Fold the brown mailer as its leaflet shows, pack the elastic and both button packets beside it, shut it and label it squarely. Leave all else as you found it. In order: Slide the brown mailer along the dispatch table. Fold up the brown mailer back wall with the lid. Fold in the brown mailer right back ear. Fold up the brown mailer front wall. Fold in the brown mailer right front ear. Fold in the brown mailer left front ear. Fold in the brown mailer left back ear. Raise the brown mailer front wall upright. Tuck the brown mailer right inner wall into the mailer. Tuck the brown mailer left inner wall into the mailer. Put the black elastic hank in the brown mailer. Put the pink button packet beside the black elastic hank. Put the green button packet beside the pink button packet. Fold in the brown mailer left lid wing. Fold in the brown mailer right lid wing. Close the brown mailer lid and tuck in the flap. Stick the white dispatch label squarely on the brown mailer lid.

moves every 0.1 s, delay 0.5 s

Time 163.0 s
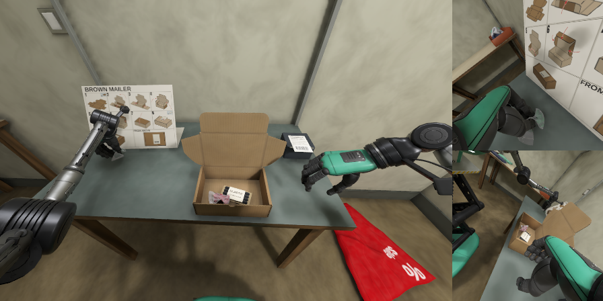C541 R564591315486599503403486521045t515517624i521576625m504576625r487577622l472580609e620570237 L374611378503599514598500479001t513467625i521452625m504449626r488453622l472451609e409575282

hold
hold
hold
hold
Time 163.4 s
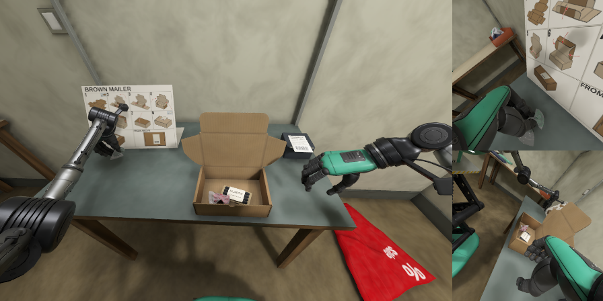C541 R564591315486599503403486521045t515517624i521576625m504576625r487577622l472580609e620570237 L374611378503599513598500479001t514467625i521452625m504450626r488453622l472451609e409575282

hold
hold
hold
L519495490497506501500e493507489
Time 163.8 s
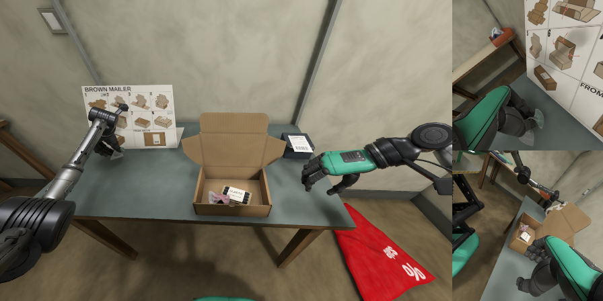C541 R564591315486599503403486521045t515517624i521576625m504576625r487577622l472580609e620570237 L374611378503599513598500479001t514467625i521452625m504450626r488453621l472451609e409575282

L538491480494512503500
L547489473493516504500
L547488472493516503500
L546488472493516502500
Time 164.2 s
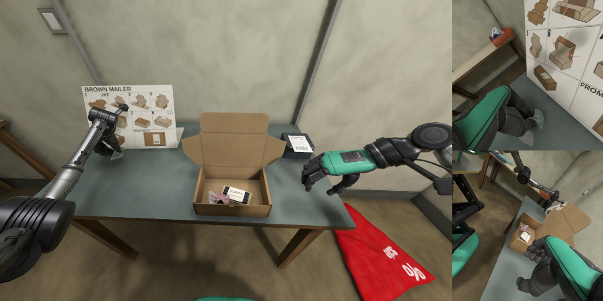C541 R564591315486599503403486521045t515517624i521576625m504576625r487577622l472580609e620570237 L374611378503599513598500479001t514467625i521452625m504450626r488453621l472451609e409575282

L545488473493517501500
L545488472493517501500
L546487472493518501500e496503492
L547487472493518500500
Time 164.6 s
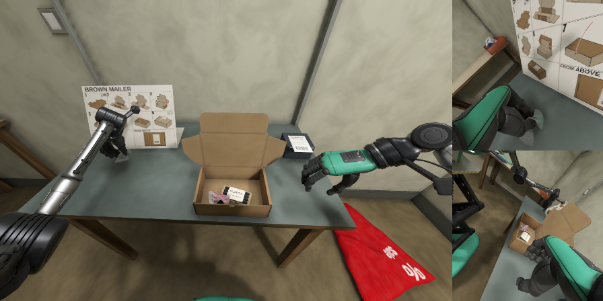C541 R564591315486599503403486521045t515517624i521576625m504576625r487577622l472580609e620570237 L392607369499600505592502460001t514467625i521452625m504450626r488453621l472451609e405581275

L546487472494518499500
L547489472495518499500
L547489473495519499500
L548489474496519498500
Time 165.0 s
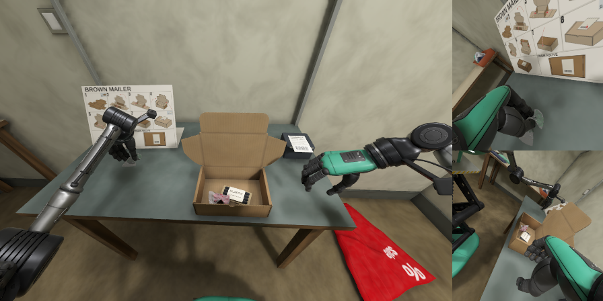C541 R564591315486599503403486521045t515517624i521576625m504576625r487577622l472580609e620570237 L411602357497600497579500439001t513468625i521452625m504450626r488453621l472451609e404584270

L549490475497519498500e505500504
L550491477497519498500e501494508
L550491478498520498500e501492511
L551492480499520497500e507496512
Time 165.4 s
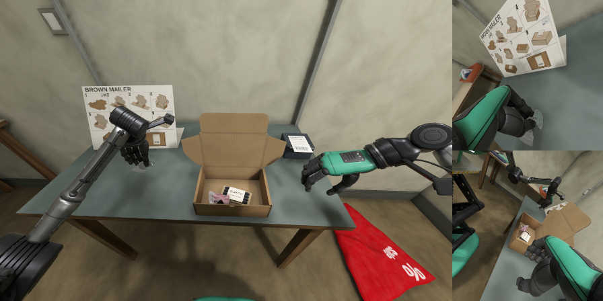C541 R564591315486599503403486521045t515517624i521576625m504576625r487577622l472580609e620571237 L430597346496599491561495421001t513467625i521452625m504450626r488453621l472451609e405586268

L552493482499520497500e515501512
L553494484500519496500e521503513
L554495486501519496500e523504512
L555497488501519497500
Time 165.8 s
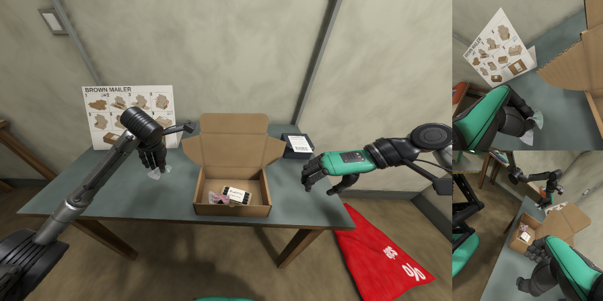C541 R564591315486599503403486521045t515517624i521576625m504576625r487577622l472580609e620571237 L450594336495599489538491408001t513467625i521452625m504450626r488453621l472451609e406585271

L555498490502518497500
L554500492503518497500
L554500494503518497500
L555501497504517497500
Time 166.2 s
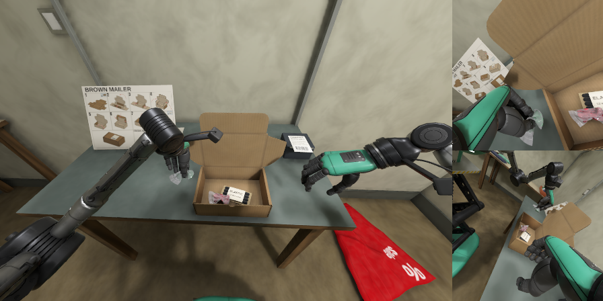C541 R564591315486599503403486521045t515517624i521576625m504576625r487577622l472580609e620570237 L472592329496599490511491401001t513467625i521452625m504450626r488453621l472451609e413586276

L553504499504516498500
L544511500504513498500
L532518500503509498500
L516529500502505499500
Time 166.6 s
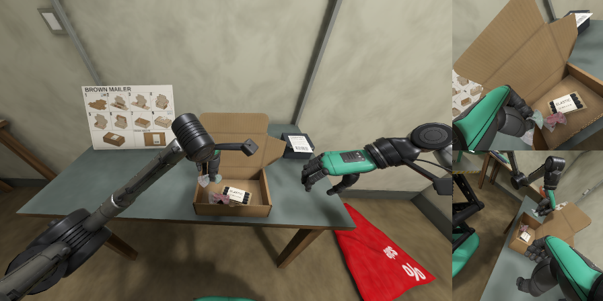C541 R564591315486599503403486521045t515517624i521576625m504576625r487577622l472580609e620570237 L494592326497600494485494401001t513467625i521452625m504450626r488453621l472451609e425587281

L505536501e491509489
L499539501
L498536500
L499528500
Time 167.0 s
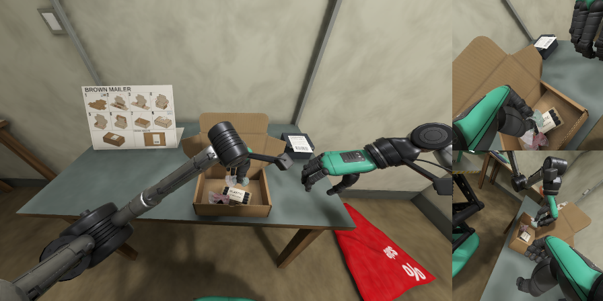C541 R564591315486599503403486521045t515517624i521576625m504576625r487577622l472580609e620570237 L513596326499600499466499406001t513467625i521452625m504450626r488453621l472451609e434588283

L499519500
L500510500
hold
L500500500
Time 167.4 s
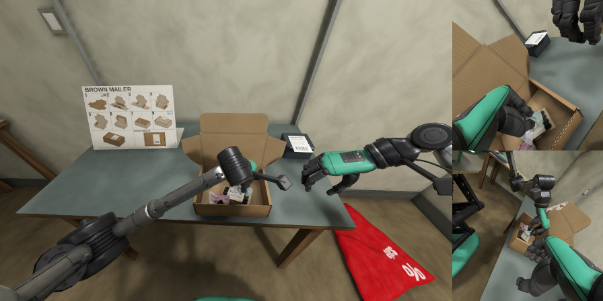C541 R564591315486599503403486521045t515517624i521576625m504576625r487577622l472580609e620571237 L515611327499600500465500406001t512467625i521452625m504450626r488453621l472451609e431592278

hold
hold
hold
hold
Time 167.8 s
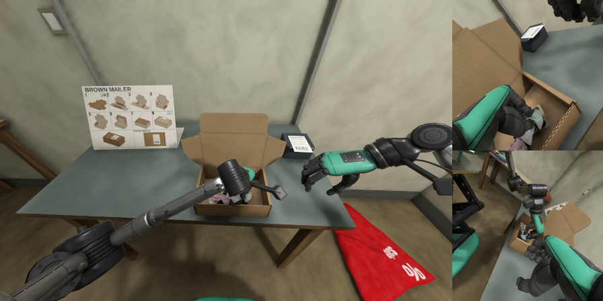C541 R564591315486599503403486521045t515517624i521576625m504576625r487577622l472580609e620571237 L514616327499600500465500406001t512467625i521452625m504450626r488453621l472451609e430593276

hold
hold
hold
hold
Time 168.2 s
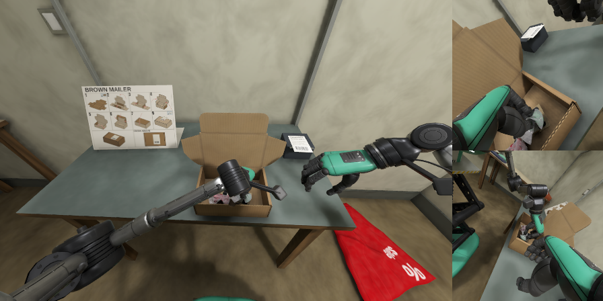C541 R564591315486599503403486521045t515517624i521576625m504576625r487577622l472580609e620571237 L514616327499600500465500406001t512467625i521452625m504450626r488453621l472451609e430593276

hold
hold
hold
hold
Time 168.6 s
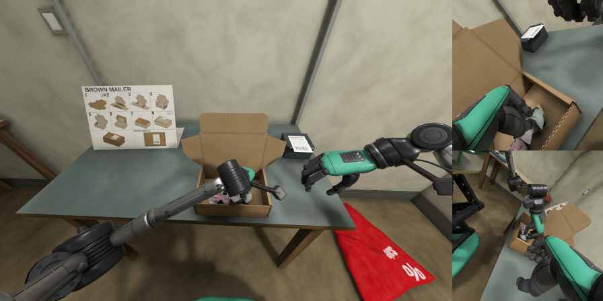C541 R564591315486599503403486521045t515517624i521576625m504576625r487577622l472580609e620571237 L514616327499600500465500406001t512467625i521452625m504450626r488453621l472451609e430593276

hold
hold
hold
hold
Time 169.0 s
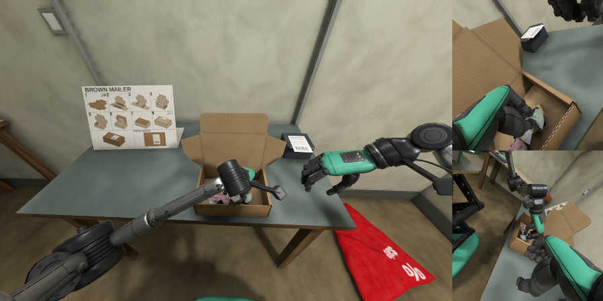C541 R564591315486599503403486521045t515517624i521576625m504576625r487577622l472580609e620571237 L514616327499600500465500406001t512467625i521452625m504450626r488453621l472451609e430593276

L500499500
L500498500t504487496i500502499m500499499r499495501l499496501
Lt503503499i501483503m500484501r499482502l497482502
L500496500t503518499i500473502m500473500r499472502l499469501
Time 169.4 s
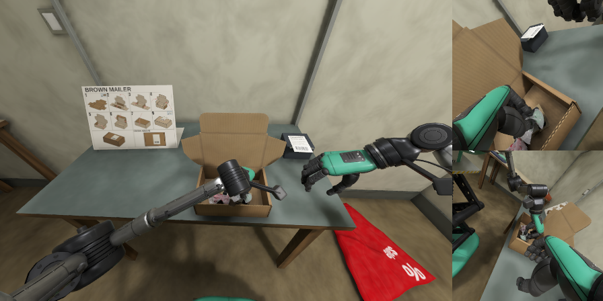C541 R564591315486599503403486521045t515517624i521576625m504576625r487577622l472580609e620571237 L514616327499600500465500406001t512467625i521452625m504450626r488453621l472451609e430593276

L500491500t502523500i500471500m501472500r500475500
L500484500i500480498m501483499r501486498
L500471500t500508500i500489498r501491498l502493498
L500459499r501494499
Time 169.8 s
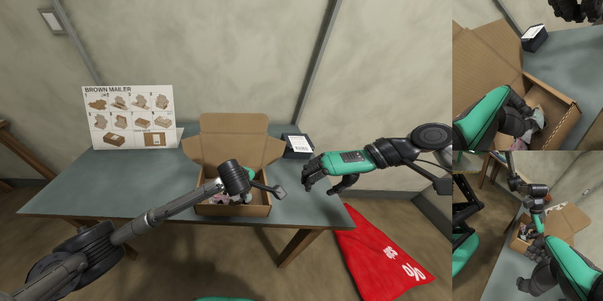C541 R564591315486599503403486521045t515517624i521576625m504576625r487577622l472580609e620571237 L514616327499600500465500406004t513466624i521449626m503445626r487447623l471445611e430593277

L499454499e508485517
L494457499
L475470501499499500500
L456485501499498499500
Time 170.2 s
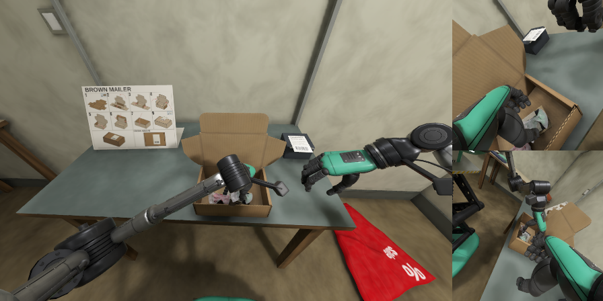C541 R564591315486599503403486521045t515517624i521576625m504576625r487577622l472580609e620570237 L514609327500600500465500406054t515488625i521420626m504419626r487422622l471419610e431592279

L444493501499497499500
L443494501499497499500
L443495502499496499500
L444496503499496500500
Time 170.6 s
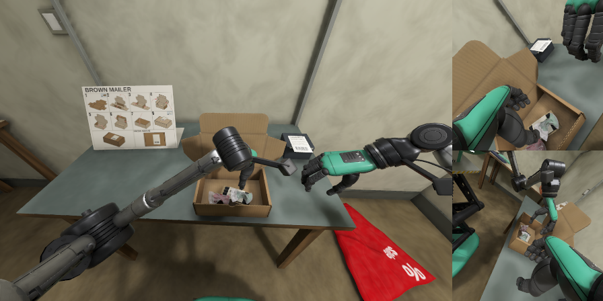C541 R564591315486599503403486521045t515517624i521576625m504576625r487577622l472580609e620571237 L510593327500600500465500406055t515488625i521418626m504418626r488418622l472416609e431587284

L444497504500496500500
L444498505501495500500
L444500509501495499500
L445501515502494499500
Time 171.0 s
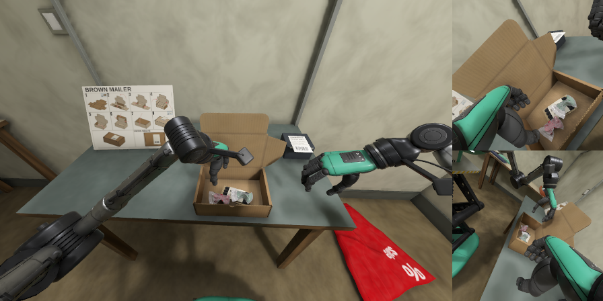C541 R564591315486599503403486521045t515517624i521576625m504576625r487577622l472580609e620571237 L488590327501600500469500405055t515488625i521418626m504418626r488418622l472416609e414587276

L448503522503494500500
L451504527504495500500
L454505531504496500500
L456505533504496500500
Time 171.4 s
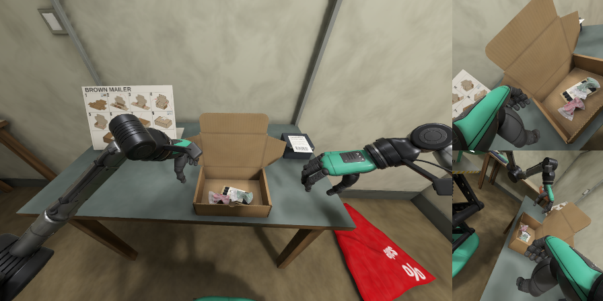C541 R564591315486599503403486521045t515517624i521576625m504576625r487577622l472580609e620571237 L465589329502600501475501403055t515488625i521418626m504418626r488418622l472416609e398584263

L457504535504496500500
L458502535505497500500
L458501535505498500500
L460501533504498500500
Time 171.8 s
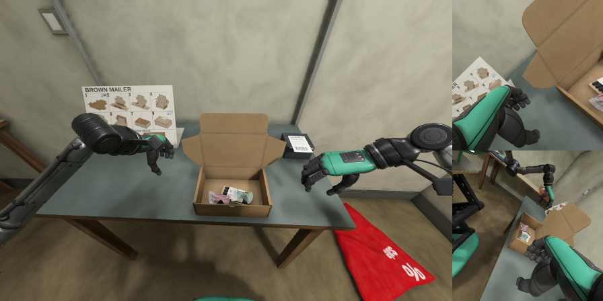C541 R564591315486599503403486521045t515517624i521576625m504576625r487577622l472580609e620571237 L444590340502600506482506402055t515488625i521418626m504418626r488418622l472416609e389579255

L474501521
L491500508
hold
hold
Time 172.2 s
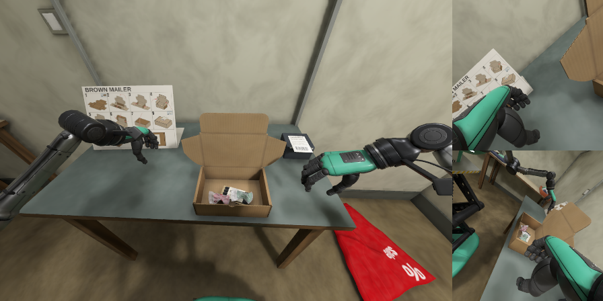C541 R564591315486599503403486521045t515517624i521576625m504576625r487577622l472580609e620571237 L427591354502599512486512402055t515488625i521418626m504418626r488418622l472416609e388577255

hold
hold
L500500500 B496499500
B484497499
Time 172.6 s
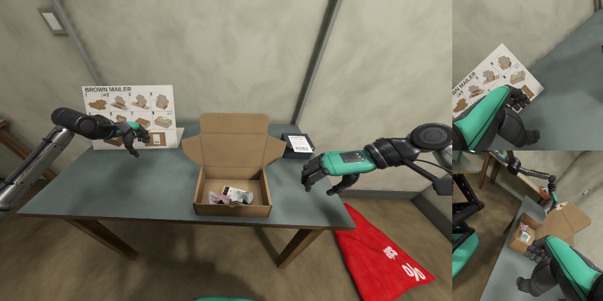C541 R564591315486599503403486521045t515517624i521576625m504576625r487577622l472580609e620571237 L420592360502599513487513402055t515488625i521418626m504418626r488418622l472416609e388577256

B470495498
B463494498
B466494498
B479496499
hold
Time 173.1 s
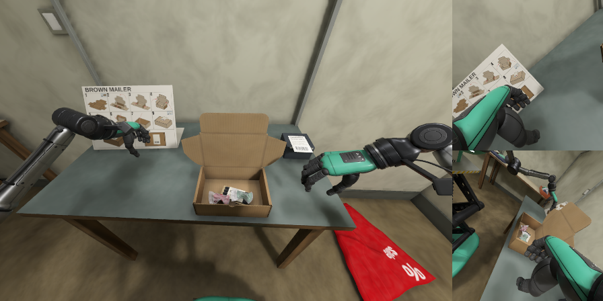C541 R564591315486599502403486521045t515517624i521576625m504576625r487577622l472580609e621570234 L420592359502599513487513402055t515488625i521418626m504418626r488418622l472416609e389577254

hold
hold
hold
hold
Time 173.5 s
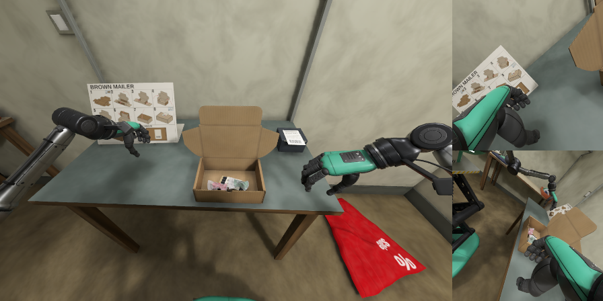C541 R564591316486599504403486521045t515517624i521576625m504576625r487577622l472580609e620571238 L420591361502599514487514402055t515488625i521418626m504418626r488418622l472416609e388577258

hold
hold
hold
hold
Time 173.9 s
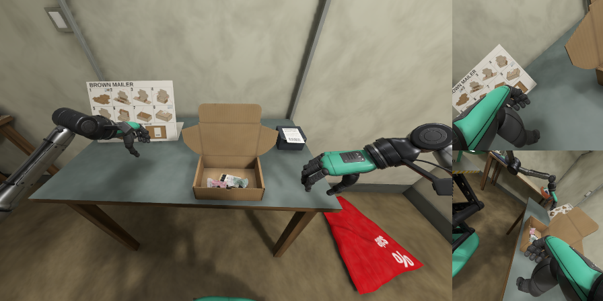C542 R564591315486599502403486521045t515517624i521576625m504576625r487577622l472580609e621570235 L420592359502599513487513402055t515488625i521418626m504418626r488418622l472416609e388577255

hold
R487491511501507500500t500503500i500497500m500497500r500496500l500496500 L506497504499499493500t500499500i500501500m500501500r500501500l500501500
R474482525501514500500t500505500i500496500m500496500r500495500l500495500 L512496510499499485500
R467475531501518500500i500496500 L515496515498499481500
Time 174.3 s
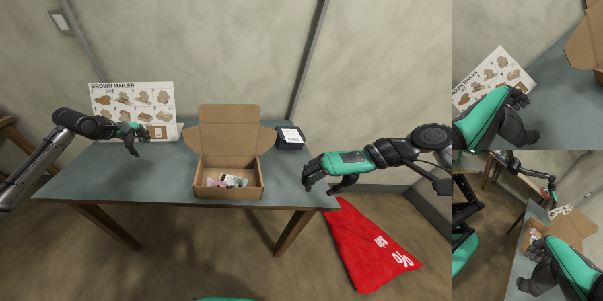C541 R564591315486599503403486521045t515517624i521576625m504576625r487577622l472580609e620571237 L420592360502599513487514402055t515488625i521418626m504418626r488418622l472416609e388577256

R467472529502518500500t501509499i500496500l500498500 L514497515498499481500
R467468525502518500500t500501500i500499500 L514495513498498481500
R468465522502518500500t500507499i500497500m500498500 L515495512499498481500
R469463520502518500500t499497500i500501500m500499500 L515496512499498481500
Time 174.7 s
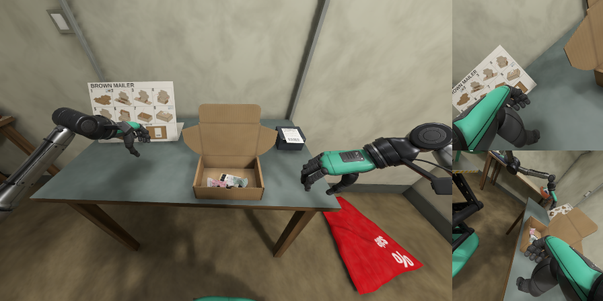C541 R560589319486599504405486527042t515518624i521575625m504575625r487575622l472578609e619571242 L422591361508599513489514402054t515488625i521418626m504419626r488418622l472417609e390578258

R470462519502518500500 L515497513498499481500
R469462519502518501500 L515497513498499481500
R469462519501518501500 L515497513499498482500
R468464519501518500500 L515497513499498482500
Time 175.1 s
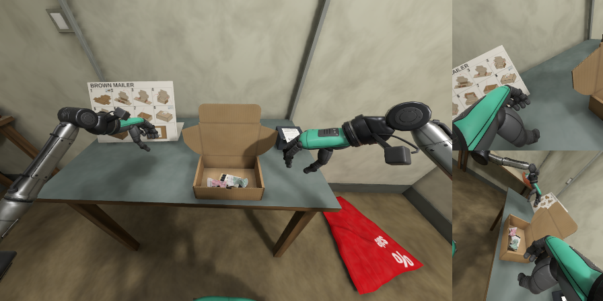C541 R547577330489599508414486549032t515524624i521571625m504572625r487572622l472575609e614571255 L429589367534593510495513401053t515488625i521419626m504419626r488418622l472417609e395581263

R467465519501518500500 L515496513498498481500
R465468520501518500500 L516497513498499481500
R464471522501518500500 L516498512498498482500
R463476525501518500500 L516498512498498482500
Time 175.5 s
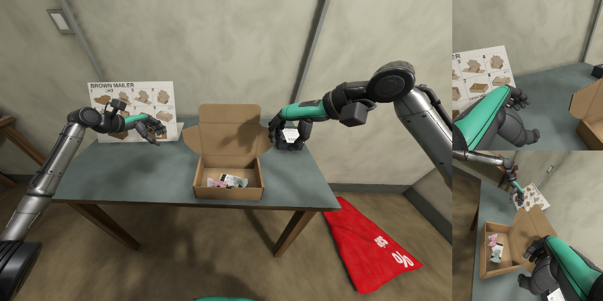C541 R534562338491599511429485569034t515522624i521572625m504571625r487572622l472575609e605567272 L435587372558581509500512401053t515488625i521419626m504419626r488418622l472417609e402585267

R462482527501518500500 L516498512498498481500
R461489530501518500500 L517497513499499481500
R460496532500517500500 L516498512499499483500
R460503533500515500500e459475513 L510498508499499489500
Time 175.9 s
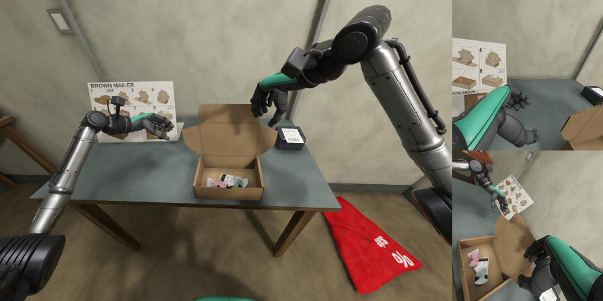C541 R521548346494599513449486585035t515522624i521572625m504571625r487572622l472575609e590557288 L442586378577563509504509400053t515488625i521419626m504419626r488418622l472417609e409587271

R464508531500514500500e464476508
R478506520501509500500
hold
R501501501
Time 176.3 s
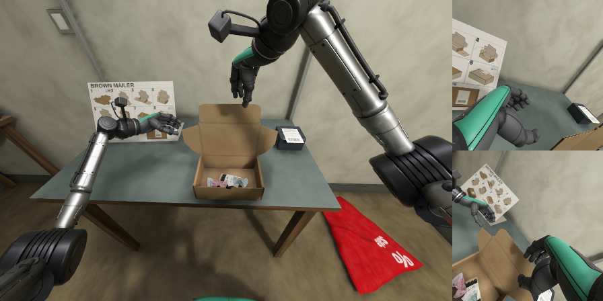C541 R505542357498599514472486595035t515522624i521572625m504571625r487572622l472575609e571547297 L449584383591541509508505400053t515488625i521419626m504419626r488418622l472417609e416589275

R502501500
hold
hold
R499501500 L499500499
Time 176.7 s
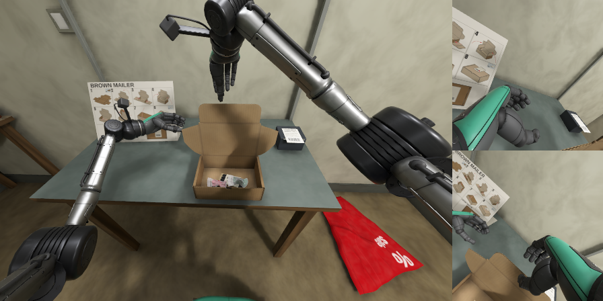C541 R493543367501599514487487598035t515522624i521572625m504571625r487572622l472575609e561541299 L451584384593534510509503400053t515488625i521419626m504419626r488418622l472417609e418589275

L499499499
R500500500
hold
hold
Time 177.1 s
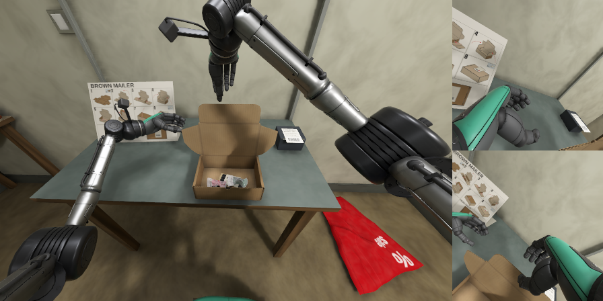C541 R493544368501599514487486598035t515522624i521572625m504571625r487572622l472575609e561541299 L451584384593535510509503400053t515488625i521419626m504419626r488418622l472417609e417589275

R498508500t500502500i500498500m500498500r500497500l500497500
R496516500499500500500t500504500i500496500m500496500r500495500l500495500
R497522500m500496500r500495500l500495500
R499520500499500500500t500503500i500496500m500496500r500495500l500495500
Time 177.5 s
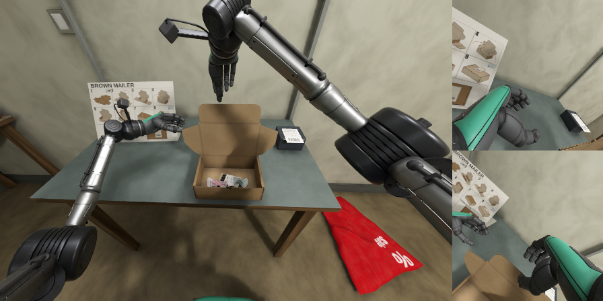C541 R493544368501599514487486598035t515522624i521572625m504571625r487572622l472575609e561541299 L451583384593535510509503400053t515488625i521419626m504419626r488418622l472417609e417589275

R501518500499500500500t500503500i500496500m500496500r500495500l500495500
R500513499i500496500m500496500r500495500l501495500
R500508499t500503500i500496500m500496500r500495500l501494500
Rt500503500i500496500m500496500r500495500l500495500
